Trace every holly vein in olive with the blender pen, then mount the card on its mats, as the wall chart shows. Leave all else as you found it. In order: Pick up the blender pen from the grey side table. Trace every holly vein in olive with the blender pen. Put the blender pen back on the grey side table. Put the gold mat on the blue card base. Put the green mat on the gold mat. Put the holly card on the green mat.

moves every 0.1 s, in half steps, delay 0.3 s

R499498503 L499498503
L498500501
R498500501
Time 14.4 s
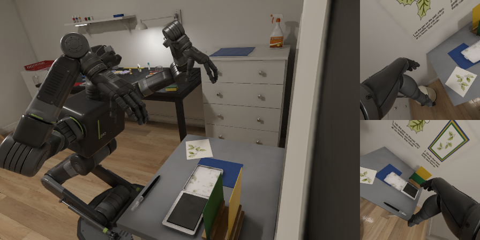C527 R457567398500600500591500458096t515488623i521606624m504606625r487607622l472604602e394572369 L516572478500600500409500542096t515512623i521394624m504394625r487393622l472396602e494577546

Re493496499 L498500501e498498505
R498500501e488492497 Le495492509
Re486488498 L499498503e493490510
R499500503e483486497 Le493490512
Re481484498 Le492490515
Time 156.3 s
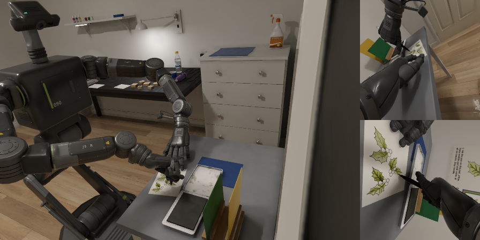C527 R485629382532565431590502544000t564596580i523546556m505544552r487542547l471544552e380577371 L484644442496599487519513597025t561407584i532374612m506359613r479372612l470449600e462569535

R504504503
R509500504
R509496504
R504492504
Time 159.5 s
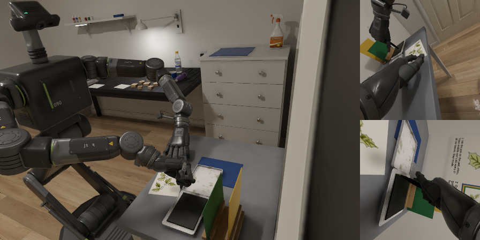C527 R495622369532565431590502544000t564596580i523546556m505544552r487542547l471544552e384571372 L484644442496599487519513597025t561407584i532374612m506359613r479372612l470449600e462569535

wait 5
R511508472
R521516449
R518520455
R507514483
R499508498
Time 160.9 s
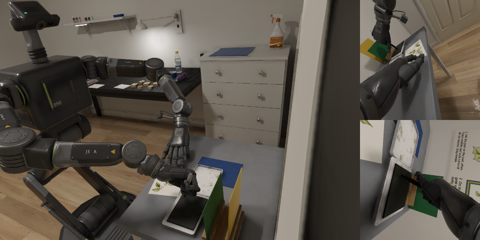C527 R498625362532565432590501544000t564596580i523546556m505544552r487542547l471544552e386572374 L484644442496599487519513597025t561407584i532374612m505359613r479372612l470449600e463569535

hold
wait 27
R498490501e502490499
R495478507
R480476530
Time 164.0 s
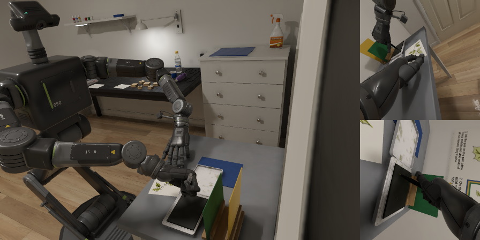C527 R498625361532566432590501544000t564596580i523546556m505544552r487542547l471544552e386572375 L484644442496599487519513597025t561407584i532374612m505359613r479372612l470449600e462569535

R463482559
R449490577
R448494582
R448498582
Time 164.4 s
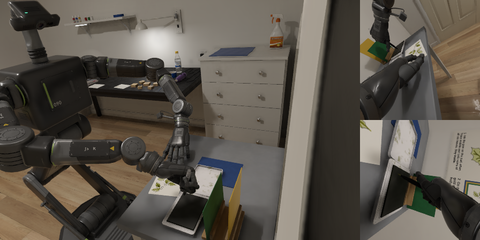C527 R497622364532565431590502544000t564596580i523546556m505544552r487542547l471544552e385570373 L484644442496599487519513597025t561407584i532374612m506359613r479372612l470449600e462569535

R449502582e491508496
R455520574e496514502
R461536565
R473536540
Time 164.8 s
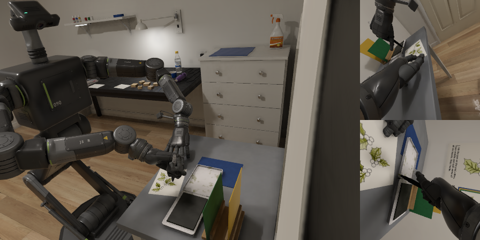C527 R487621380533564431590501544000t564596580i523546556m505544552r487542547l471544552e380573369 L484644442496599487519513597025t561407584i532374612m506359613r479372612l470449600e462569535

R488522517
R498510501
hold
hold
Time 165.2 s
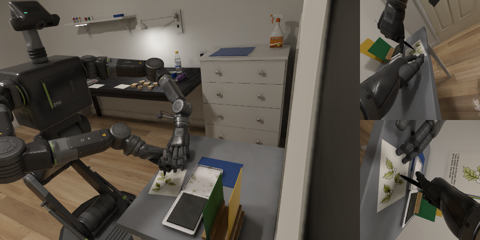C527 R479627392533565431590502544000t564596580i523546556m505544552r487542547l471544552e379577370 L484644442496599487519513597025t561407584i532374612m506359613r479372612l470449600e462569535

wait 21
R497502499
R497506499
R493506495
R487502493
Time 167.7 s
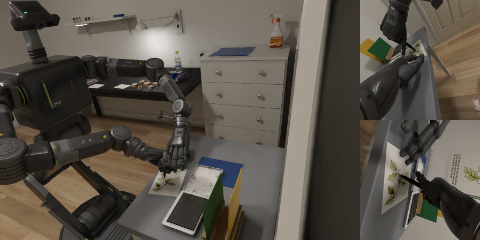C527 R479628392532565431590502544000t564596580i523546556m505544552r487542547l471544552e379577371 L484644442496599487519513597025t561407584i532374612m506359613r479372612l470449600e462569535

R485500492
R483500493
R482500496
R483498497
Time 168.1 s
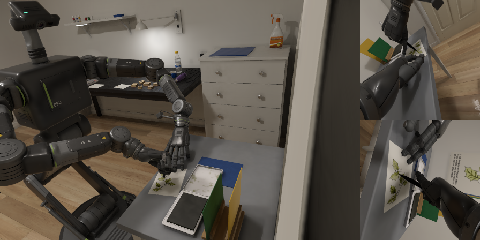C527 R478629392532565431590502544000t564596580i523546556m505544552r487542547l471544552e378578370 L484644442496599487519513597025t561407584i532374612m506359613r479372612l470449600e462569535

R482498500
R482498500
R487494500
R496492500
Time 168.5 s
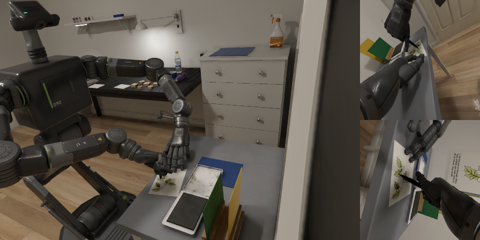C527 R475629391532565431590502544000t564596580i523546556m505544552r487542547l471544552e376578368 L484644442496599487519513597025t561407584i532374612m506359613r479372612l470449600e462569535

R520492503
R539494507
R535500507
R513506504
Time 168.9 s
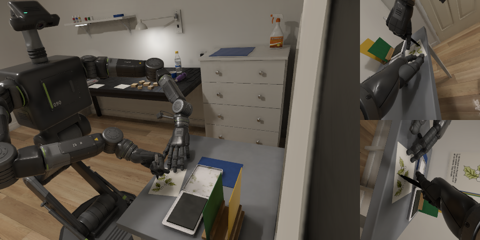C527 R472628391532565431590502544000t564596580i523546556m505544552r487542547l471544552e374578367 L484644442496599487519513597025t561407584i532374612m506359613r479372612l470449600e462569535

R495506503
R489500505
R491496505
R496492502e504490498
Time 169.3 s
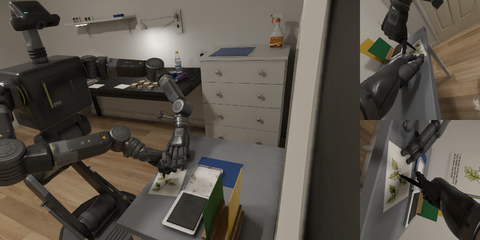C527 R478629392532565431590502544000t564596580i523546556m505544552r487542547l471544552e378578370 L484644442496599487519513597025t561407584i532374612m506359613r479372612l470449600e462569535

R503492496
R505494493
R504502494
R502506495
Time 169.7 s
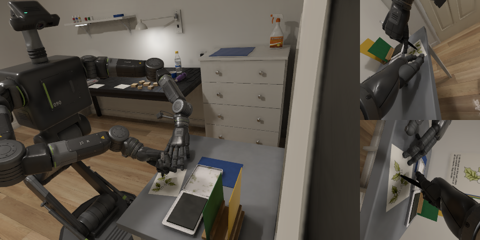C527 R477629393532565431590502544000t564596580i523546556m505544552r487542547l471544552e378578370 L484644442496599487519513597025t561407584i532374612m506359613r479372612l470449600e462569535

R498506492
R495500487
R495496487
R498490492
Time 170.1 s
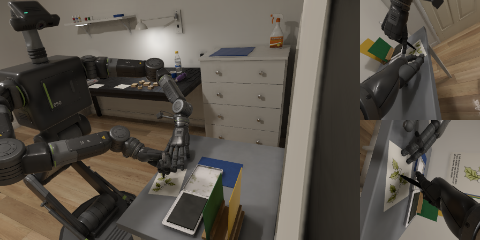C527 R478629392532565431590502544000t564596580i523546556m505544552r487542547l471544552e379578370 L484644442496599487519513597025t561407584i532374612m506359613r479372612l470449600e462569535

R499488498
R503484496
R514468479
R529452456
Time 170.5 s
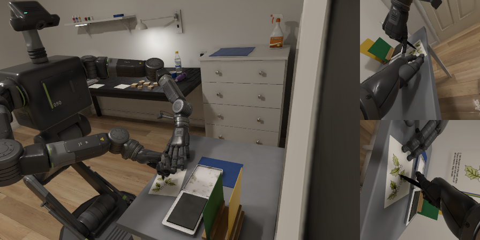C527 R478628389532565431590502544000t564596580i523546556m505544552r487542547l471544552e377577369 L484644442496599487519513597025t561407584i532374612m506359613r479372612l470449600e462569535

R544460437
R551482427
R552496426e522484512
R553498424e526486516
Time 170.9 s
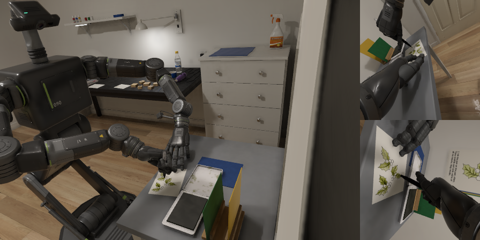C527 R481623385532565431590502544000t564596580i523546556m505544552r487542547l471544552e378574368 L484644442496599487519513597025t561407584i532374612m506359613r479372612l470449600e462569535

R551508427e530494523
R545516435
R527518460
R508514485
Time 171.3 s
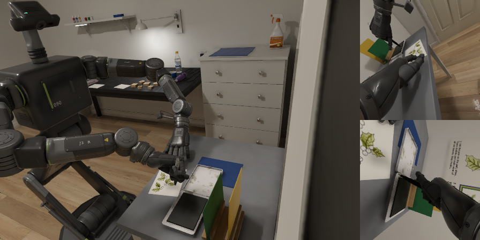C527 R492621371532565431590502544000t564596580i523546556m505544552r487542547l471544552e382570370 L484644442496599487519513597025t561407584i532374612m506359613r479372612l470449600e463569535

R499508498
hold
hold
hold
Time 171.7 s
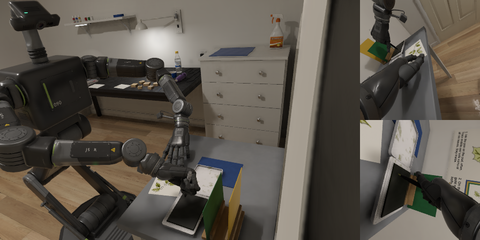C527 R498624361532565431590502544000t564596580i523546556m505544552r487542547l471544552e386571374 L484644442496599487519513597025t561407584i532374612m506359613r479372612l470449600e462569535

hold
R498502501
hold
hold
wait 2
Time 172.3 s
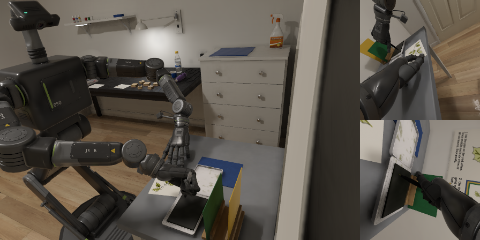C527 R498624362532565431590502544000t564596580i523546556m505544552r487542547l471544552e386571374 L484644442496599487519513597025t561407584i532374612m506359613r479372612l470449600e462569535

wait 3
R498492501
R496484506
R480480530
R459484557
R448490574
R445494577e478504482
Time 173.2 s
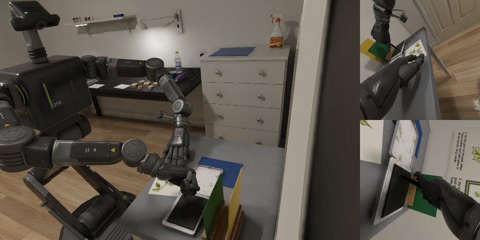C527 R498624362532565431590502544000t564596580i523546556m505544552r487542547l471544552e386571374 L484644442496599487519513597025t561407584i532374612m506359613r479372612l470449600e462569535

R446498579
R445504577
R449520573
R456536560
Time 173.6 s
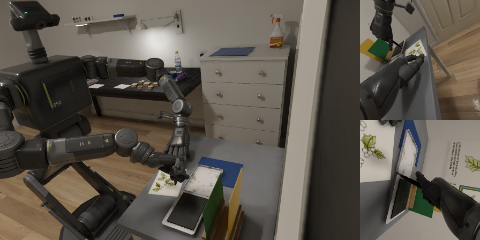C527 R489621375533565431590501544000t564596580i523546556m505544552r487542547l471544552e380572370 L484644442496599487519513597025t561407584i532374612m506359613r479372612l470449600e462569535

R472536539
R488522517
R498508501
hold
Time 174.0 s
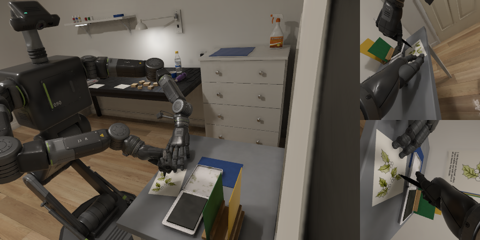C527 R479625389533565431590501544000t564596580i523546556m505544552r487542547l471544552e378576369 L484644442496599487519513597025t561407584i532374612m506359613r479372612l470449600e462569535

hold
hold
hold
hold
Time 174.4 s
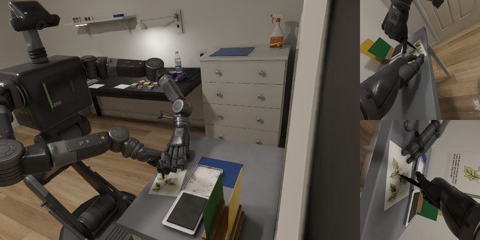C527 R478628392532565431590502544000t564596580i523546556m505544552r487542547l471544552e378578370 L484644442496599487519513597025t561407584i532374612m506359613r479372612l470449600e462569535

hold
hold
hold
R499496498
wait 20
R500502500
R499506503
R496506504
R491502505
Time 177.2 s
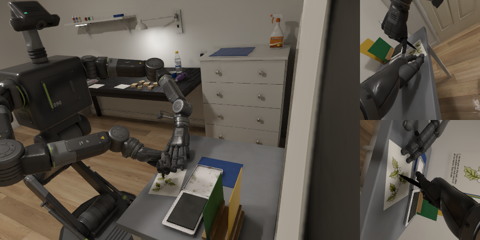C527 R478628391532565431590502544000t564596580i523546556m505544552r487542547l471544552e378578369 L484644442496599487519513597025t561407584i532374612m506359613r479372612l470449600e462569535

R489500505
R489500505e499496498
R491496505
R496492502
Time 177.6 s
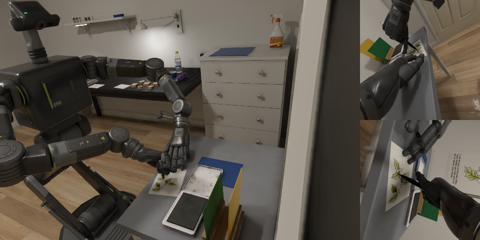C527 R477629392532565431590502544000t564596580i523546556m505544552r487542547l471544552e378579370 L484644442496599487519513597025t561407584i532374612m506359613r479372612l470449600e462569535

R504492496
R512494489
R512502492
R504506496
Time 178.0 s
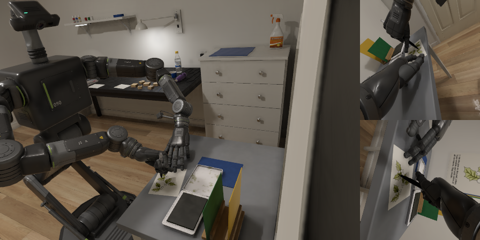C527 R476629393532565431590502544000t564596580i523546556m505544552r487542547l471544552e377578369 L484644442496599487519513597025t561407584i532374612m506359613r479372612l470449600e462569535

R498504496
R494500492
R495500489
R494500488
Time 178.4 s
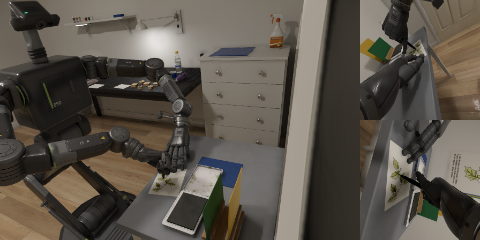C527 R478629391532565431590502544000t564596580i523546556m505544552r487542547l471544552e378578370 L484644442496599487519513597025t561407584i532374612m506359613r479372612l470449600e462569535

R497496490
R497492495
R498492505
R496494513
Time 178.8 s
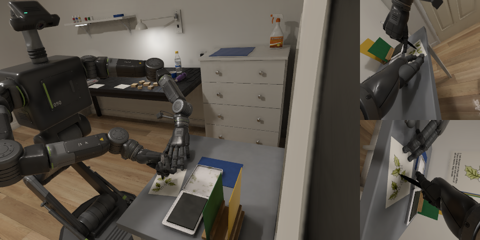C527 R477629390532565431590502544000t564596580i523546556m505544552r487542547l471544552e377578369 L484644442496599487519513597025t561407584i532374612m506359613r479372612l470449600e462569535

R497502513
R498506505
R495504503
R491500505
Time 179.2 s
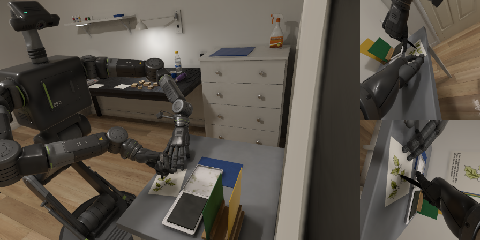C527 R477628390532565431590502544000t564596580i523546556m505544552r487542547l471544552e377577369 L484644442496599487519513597025t561407584i532374612m506359613r479372612l470449600e462569535

R487500505
R487500505
R488496504
R494492501
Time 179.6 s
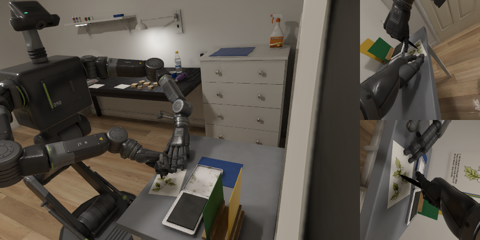C527 R476629391532565431590502544000t564596580i523546556m505544552r487542547l471544552e377578369 L484644442496599487519513597025t561407584i532374612m506359613r479372612l470449600e462569535

R507492496
R518494491
R514500493
R504506496
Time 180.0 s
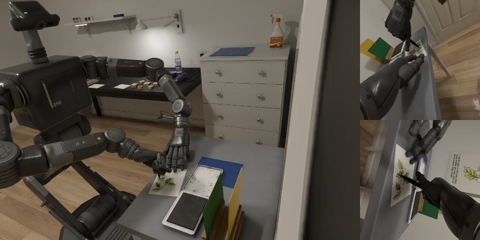C527 R474629392532565431590502544000t564596580i523546556m505544552r487542547l471544552e376578368 L484644442496599487519513597025t561407584i532374612m506359613r479372612l470449600e462569535

R497506495e499496498
R494500488
R494496488
R496492493
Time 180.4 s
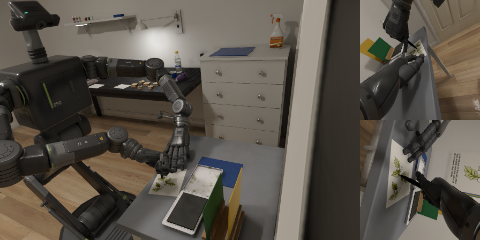C527 R476629391532565431590502544000t564596580i523546556m505544552r487542547l471544552e377578369 L484644442496599487519513597025t561407584i532374612m506359613r479372612l470449600e462569535

R496492504
R493496513
R495502512
R496506504
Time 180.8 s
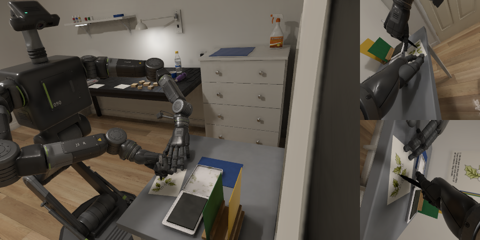C527 R476629389532565431590502544000t564596580i523546556m505544552r487542547l471544552e376577368 L484644442496599487519513597025t561407584i532374612m506359613r479372612l470449600e462569535

R494506496
R490502494
R490496494
R494492496
